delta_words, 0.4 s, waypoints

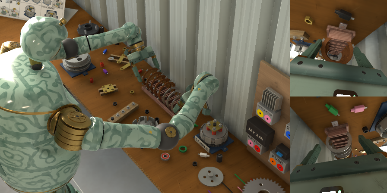R 128 1275 1422, -29 86 43, -83 0 -56, 110. L -27 1298 1650, 37 77 -53, 83 -1 56, 92. Base. Camera 1363, -2 65 76, 100 4 0

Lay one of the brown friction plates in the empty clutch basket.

R right 0 L up 64 near 1 close 6
